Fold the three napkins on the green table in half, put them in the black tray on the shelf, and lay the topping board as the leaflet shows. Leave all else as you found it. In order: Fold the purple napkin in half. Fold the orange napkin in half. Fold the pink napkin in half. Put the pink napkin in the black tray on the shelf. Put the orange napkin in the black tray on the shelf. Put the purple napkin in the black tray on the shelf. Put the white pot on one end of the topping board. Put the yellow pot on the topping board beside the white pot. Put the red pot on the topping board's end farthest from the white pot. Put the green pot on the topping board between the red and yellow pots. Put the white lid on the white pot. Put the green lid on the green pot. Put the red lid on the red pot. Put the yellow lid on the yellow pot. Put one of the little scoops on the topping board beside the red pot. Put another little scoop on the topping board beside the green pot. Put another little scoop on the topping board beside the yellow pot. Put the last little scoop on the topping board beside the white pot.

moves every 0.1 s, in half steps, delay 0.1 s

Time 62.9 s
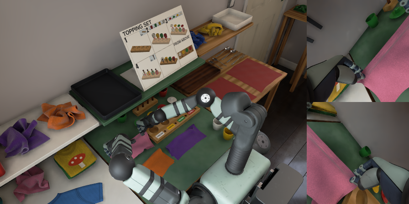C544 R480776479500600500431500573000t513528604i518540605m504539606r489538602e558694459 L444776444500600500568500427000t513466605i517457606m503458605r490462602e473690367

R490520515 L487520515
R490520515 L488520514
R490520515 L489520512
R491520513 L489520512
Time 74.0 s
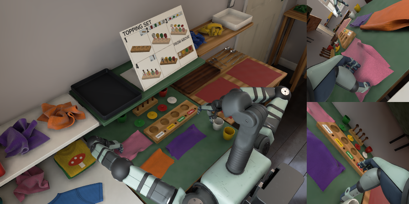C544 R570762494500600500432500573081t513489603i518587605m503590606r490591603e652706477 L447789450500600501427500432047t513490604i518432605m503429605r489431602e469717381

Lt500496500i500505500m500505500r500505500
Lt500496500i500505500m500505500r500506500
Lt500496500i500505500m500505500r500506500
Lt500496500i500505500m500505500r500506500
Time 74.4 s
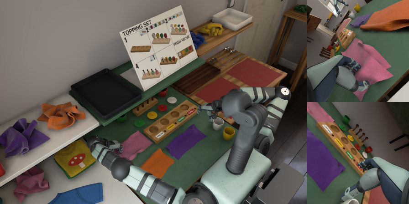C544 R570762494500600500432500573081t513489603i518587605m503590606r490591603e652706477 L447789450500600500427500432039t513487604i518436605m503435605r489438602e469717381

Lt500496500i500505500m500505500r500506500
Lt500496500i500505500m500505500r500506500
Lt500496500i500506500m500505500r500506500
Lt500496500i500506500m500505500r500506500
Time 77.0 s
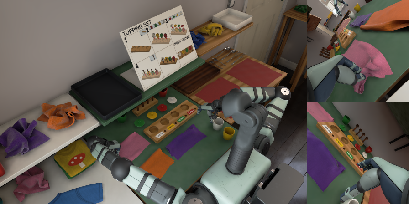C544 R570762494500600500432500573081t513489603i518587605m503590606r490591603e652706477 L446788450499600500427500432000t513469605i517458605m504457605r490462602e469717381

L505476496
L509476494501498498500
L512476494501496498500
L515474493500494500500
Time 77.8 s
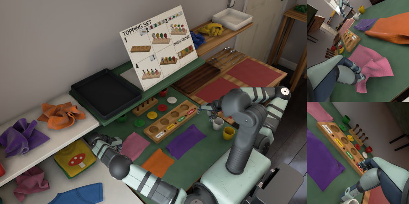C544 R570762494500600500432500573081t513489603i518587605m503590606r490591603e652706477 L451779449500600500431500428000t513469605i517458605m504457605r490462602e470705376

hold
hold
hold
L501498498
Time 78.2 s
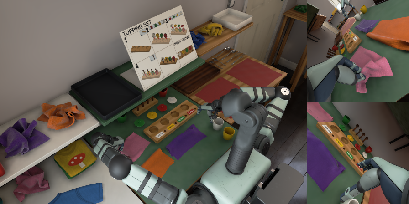C544 R570762494500600500432500573081t513489603i518587605m503590606r490591603e652706477 L453777448500600500433500426000t513469605i517458605m504457605r490462602e470702374

hold
L499498497
L498498496
hold
L499498497
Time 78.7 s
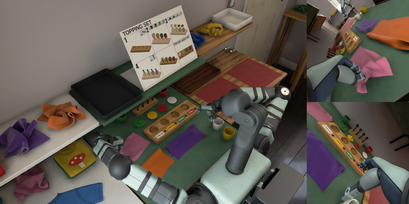C544 R570762494500600500432500573081t513489603i518587605m503590606r490591603e652706477 L453777448500600500433500426000t513469605i517458605m504457605r490462602e470702374

hold
hold
L510492492501488498500
L522484486503478499500
L524480483503472499500e498468457
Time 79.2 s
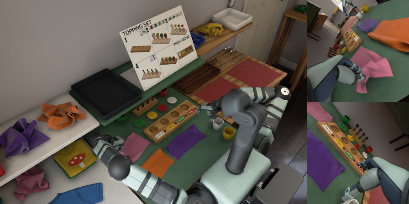C544 R570762494500600500432500573081t513489603i518587605m503590606r490591603e652706477 L454776447501600500437501422000t513469605i517458605m504457605r490462602e470701373

L524478483503472499500
L522478486504474498500
L521478488504474498500
L521476488504474498500
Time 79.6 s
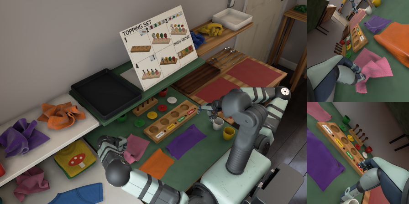C544 R570762494500600500432500573081t513489603i518587605m503590606r490591603e652706477 L459772444501600503454503411000t513469605i517458605m504457605r490462602e470693363

L521474488504472498500
L521472488504472498500
L521472488504472498500
L520470489507474497500
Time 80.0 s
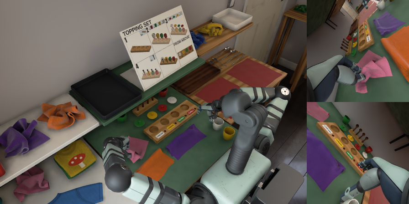C544 R570762494500600500432500573081t513489603i518587605m503590606r490591603e652706477 L463766442501600506473506404000t513469605i517458605m504457605r490462602e471688356

L521468490508474498500
L518466491508472498500
L520466492508472498500
L518466491509474501500
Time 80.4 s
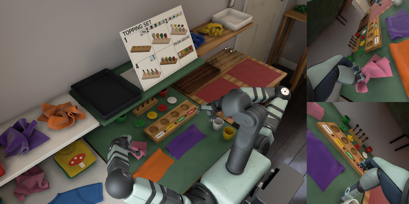C544 R570762494500600500432500573081t513489603i518587605m503590606r490591603e652706477 L467760440501599512493512401000t513469605i517458605m504457605r490462602e473684348

L518464491509474501500e511486474
L517464493510472500500
L516464494510472500500
L515462496511474502500
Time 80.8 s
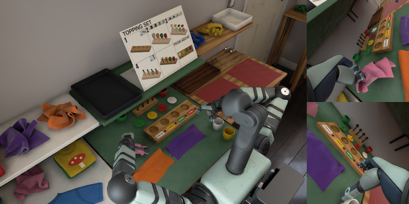C544 R570762494500600500432500573081t513489603i518587605m503590606r490591603e652706477 L470752439498598519513519403000t513469605i517458605m504457605r490462602e476680342

L517462497509474504500
L515462496509474504500
L515462496509474504500
L514462497509474504500
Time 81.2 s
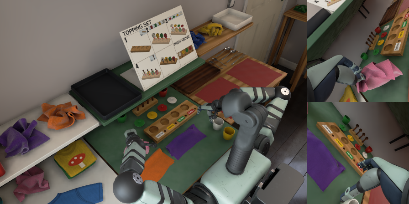C544 R570762494500600500432500573081t513489603i518587605m503590606r490591603e652706477 L473744439491596525531527409000t513469605i517458605m504457605r490462602e481675340

L514460497511474505500
L511460498511474505500
L511460498511474505500e534472518
L510458500512472508500e528478522
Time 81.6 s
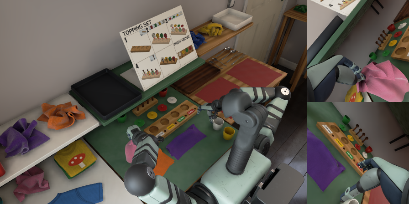C544 R570762494500600500432500573081t513489603i518587605m503590606r490591603e652706477 L476736439482594530546535419000t513469605i517458605m504457605r490462602e490667342

L510462500512476508500e529482525
L507476500507484505500e519488518
Le506496509
L499498497
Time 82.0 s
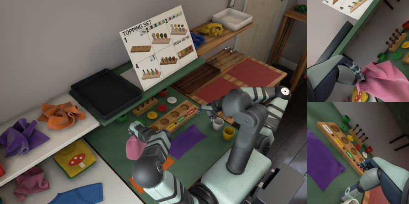C544 R570762494500600500432500573081t513489603i518587605m503590606r490591603e652706477 L477729440474591533556542429000t513469605i517458605m504457605r490462602e495663346

hold
hold
hold
L501500496
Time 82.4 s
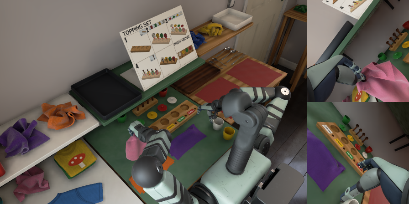C544 R570762494500600500432500573081t513489603i518587605m503590606r490591603e652706477 L477729440474591533556542429000t513469605i517458605m504457605r490462602e495663346

hold
L499500497
hold
hold
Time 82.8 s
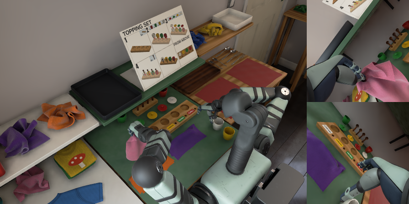C544 R570762494500600500432500573081t513489603i518587605m503590606r490591603e652706477 L477729440474591533556542429000t513469605i517458605m504457605r490462602e495664346

hold
hold
R499490497e499492502 L499490497e499490502
R499474497e499478502 L499474497e499474502
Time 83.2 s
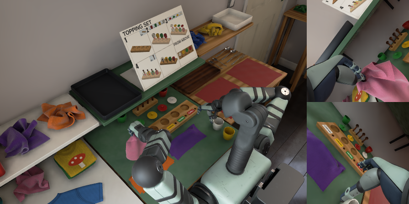C544 R570762494500600500432500573081t513489603i518587605m503590606r490591603e652706477 L477729440474591533556542429000t513469605i517458605m504457605r490462602e495664346

R501458498e500462500 L501458496e500462500
R502448497e501454498 L501450496e501458498
R501446496e499452497 L501448496e502458497
R499454497e498456499 L499456497e500460500
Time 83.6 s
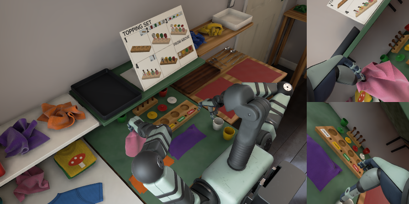C544 R570753494500600500432500573081t513489603i518587605m503590606r490591603e652700477 L477720440474591533556542429000t513469605i517458605m504457605r490462602e496656346

R498466499e499462502 L501468498e495462507
R498482499e498474503 L501482498e493472510
Le495488507
L499500497
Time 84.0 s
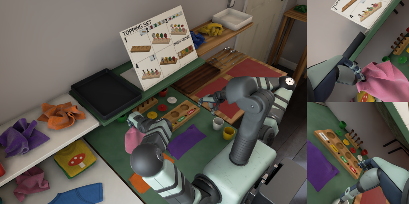C544 R570747494500600500432500573081t513489603i518587605m503590606r490591603e652692477 L477714440474591533556542429000t513469605i517458605m504457605r490462602e495649346

hold
hold
hold
hold
L501474496503498502500e496504492
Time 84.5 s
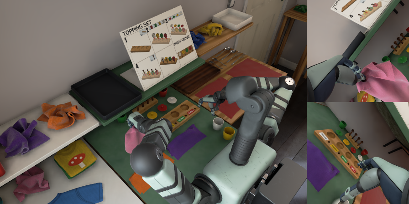C544 R570747494500600500432500573081t513489603i518587605m503590606r490591603e652692477 L477715440474591533556542429000t513469605i517458605m504457605r490462602e495648346

L501448496508494506500e490508486
L503438495510494507500e486508488
L503440495507494507500e486508493
L501440496507494507500e485510497
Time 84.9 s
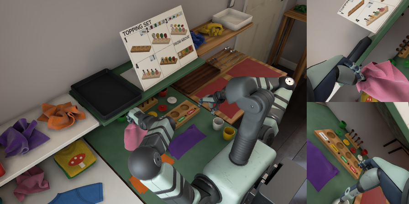C544 R570747494500600500432500573081t513489603i518587605m503590606r490591603e652692477 L478706439470588536557547432000t513469605i517458605m504457605r490462602e494650344

L499440497507494507500e484512499
L502438497508496506500e491506499
L502438497508496506500e503498495
L501436496509496508500
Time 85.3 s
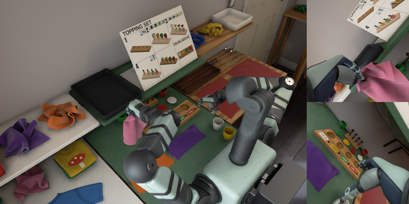C544 R570747494500600500432500573081t513489603i518587605m503590606r490591603e652692477 L478693439464585539557553437000t513469605i517458605m504457605r490462602e491651343

L502438497509498508500
L502436497509500508500
L499434497509500508500
L498430499509500508500
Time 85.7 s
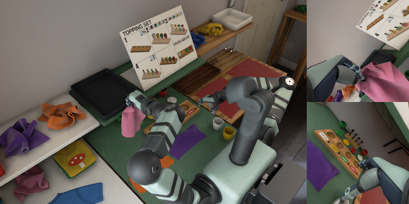C544 R570747494500600500432500573081t513489603i518587605m503590606r490591603e652692477 L478679439459580544555560441000t513469605i517458605m504457605r490462602e494649340

L498428499509500508500
L500428500510500510500e503496499
L499428502510500510500e493502507
L496432502510500507500e496502509
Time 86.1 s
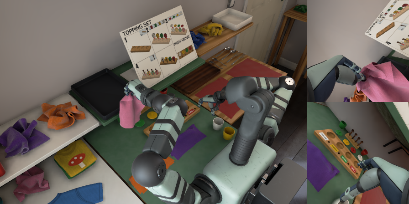C544 R570747494500600500432500573081t513489603i518587605m503590606r490591603e652691477 L478664440454574549550567445000t513469605i517458605m504457605r490462602e497648339

L493440503510500507500
L495448504509500508500m500511494
L495454504507500507500
L492462509507500507500
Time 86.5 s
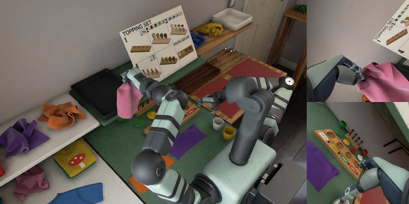C544 R570747494500600500432500573081t513489603i518587605m503590606r490591603e652692477 L476651441450569553547573450000t513469605i517458605m504457605r490462602e497648340

L484470516505500506500i498522488e490504522
R499498497 L475476526507500505500e477510533
L466480535507500505500e482510534
L464484538505500503500e489508534
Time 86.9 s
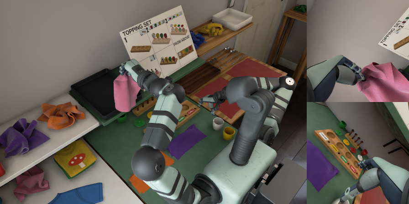C544 R570747494500600500432500573081t513489603i518587605m503590606r490591603e652691477 L473644445448564556544577453000t513469605i517458605m503458605r490462602e496648344

L464488538505500503500
L464494538505500503500
L462498537504500505500
L461500539504500505500
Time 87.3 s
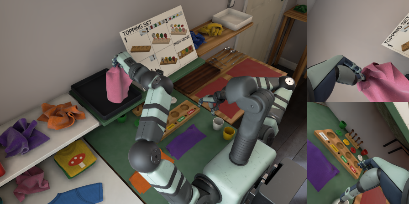C544 R570747494500600500432500573081t513489603i518587605m503590606r490591603e652691477 L465642454446561558542579455000t513469605i517458605m503458605r490462602e494650351

L458502539505500503500
L457502541
L457502545503500502500
L455502547
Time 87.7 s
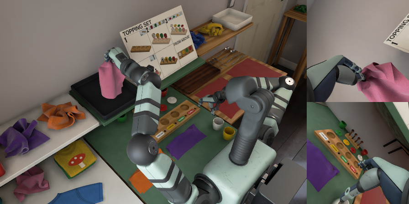C544 R570747494500600500432500573081t513489603i518587605m503590606r490591603e652691477 L456642464445559559540581457000t513469605i517458605m503458605r490462602e492652358

L456504543503500502500
L473504525
hold
L499496494
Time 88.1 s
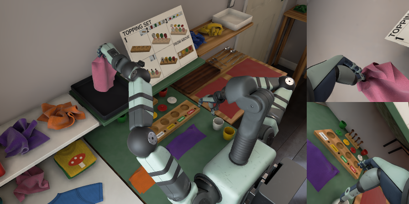C544 R570747495500600500432500573081t513489603i518587605m503590606r490591603e652692477 L448643473444558560539582458000t513469605i517458605m503458605r490462602e491655367

hold
hold
hold
hold
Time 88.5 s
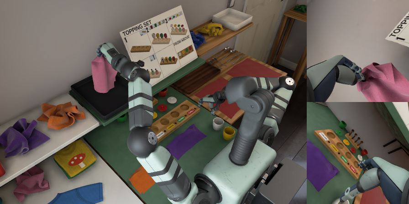C544 R570747494500600500432500573081t513489603i518587605m503590606r490591603e652692477 L448643473444557560539582458000t513469605i517458605m503458605r490462602e491655367

hold
hold
hold
hold
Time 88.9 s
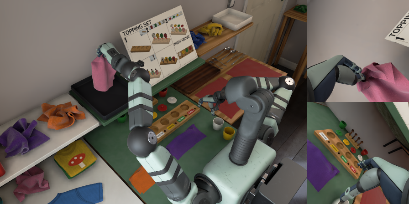C544 R570747494500600500432500573081t513489603i518587605m503590606r490591603e652692477 L447643473444557560539582458000t513469605i517458605m503458605r490462602e491655367

hold
L483500515503500502500
L463500533504500505500
L454502539504500505500
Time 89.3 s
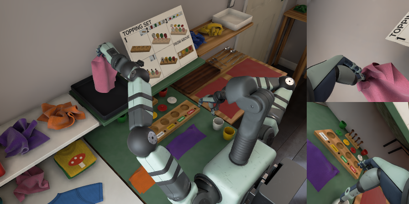C544 R570747494500600500432500573081t513489603i518587605m503590606r490591603e652692477 L446643474444556560539583459000t513469605i517458605m503458605r490462602e491656368

L458502536504500505500
L465500529507500505500
L470498526507502505500
L472498522505500503500
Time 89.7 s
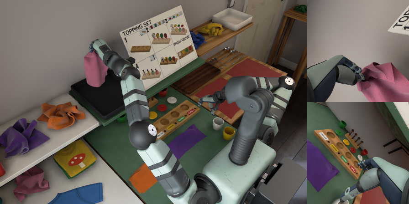C544 R570747495500600500432500573081t513489603i518587605m503590606r490591603e652692477 L437644483442553562536585461000t513469605i517458605m503458605r490462602e491660378

L474500521505500503500
L479504520504500505500
L481508516504500505500
L484514513
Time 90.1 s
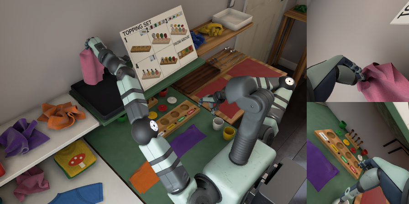C544 R570747494500600500432500573081t513489603i518587605m503590606r490591603e652692477 L431644489441550563534587464000t513469605i517458605m503458605r490462602e493666387

L486518510503500502500
L489522505
L494524501
L499524494
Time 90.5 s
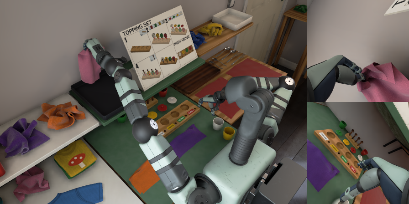C544 R570747494500600500432500573081t513489603i518587605m503590606r490591603e652692477 L428648492440547564532588465000t513469605i517458605m503458605r490462602e492670390

L504522491499500497500
L510520485496500495500
L514522480491500492500
L518524478490500490500
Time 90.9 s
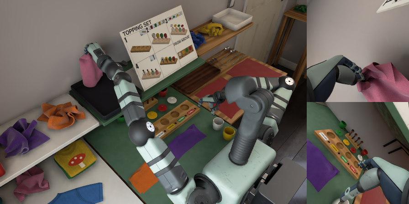C544 R570747494500600500432500573081t513489603i518587605m503590606r490591603e652692477 L429653491441549564534587464000t513469605i517458605m503458605r490462602e489669387

L520524475488500489500
L520526475486500488500
L519524472486500485500
L520524475487500486500
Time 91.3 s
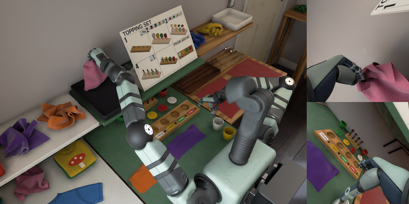C544 R570747494500600500432500573081t513489603i518587605m503590606r490591603e652692477 L433659487445559559540581457000t513469605i517458605m503458605r490462602e488665381

L520524475486500488500
L519526476488500489500
L519524476488500489500e494498491
L518526478488500489500
